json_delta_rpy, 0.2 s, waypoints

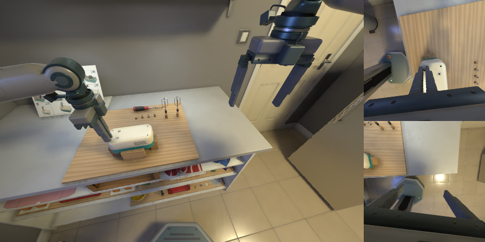R 451 -224 1194, 0 0 -100, 0 -100 0, 128. L 450 303 1020, 0 0 -100, 98 18 0, 8. Base. Camera 137 1 1408, 73 0 -69, 0 -100 0

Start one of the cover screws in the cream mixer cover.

{"right": {"position": {"x": -0.2, "y": -0.2, "z": 0.0}, "rotation": {"roll": 0.0, "pitch": -0.1, "yaw": 0.0}}, "left": {"position": {"x": 0.1, "y": -0.6, "z": -5.1}, "grip": 0.00}, "base": {"forward": 0.5, "left": 0.3, "turn_left": 0.0}}
